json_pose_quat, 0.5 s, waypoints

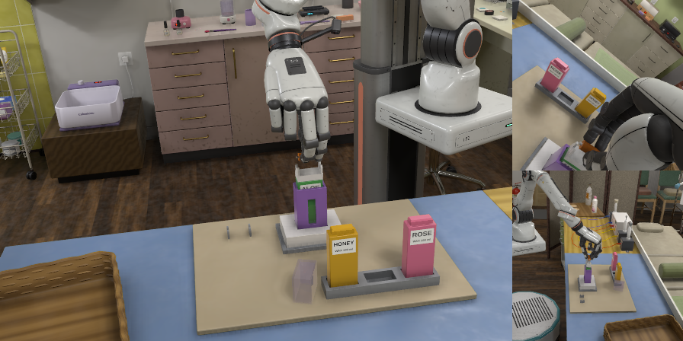R 284 -574 1032, -1 0 -100, 95 -31 -1, 8, tips 21 51 177, 34 80 178, 10 80 178, -14 60 80, -31 60 73. Base. Camera 1193 -1130 1516, -81 39 -44, 46 88 -7
{"arm": {"position": [0.284, -0.574, 1.032], "rotation": [0.003, -0.808, -0.589, 0.002], "gripper": 0.008, "thumb": [0.021, 0.051, 0.177], "index": [0.034, 0.080, 0.178], "middle": [0.010, 0.080, 0.178], "ring": [-0.014, 0.060, 0.080], "little": [-0.031, 0.060, 0.073]}, "base": [0.000, 0.000, 0.000]}

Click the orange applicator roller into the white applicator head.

{"arm": {"position": [0.284, -0.573, 1.028], "rotation": [-0.019, -0.814, -0.580, 0.032], "gripper": 0.000, "thumb": [0.026, 0.077, 0.168], "index": [0.031, 0.068, 0.173], "middle": [0.008, 0.067, 0.172], "ring": [-0.015, 0.061, 0.081], "little": [-0.030, 0.059, 0.074]}}
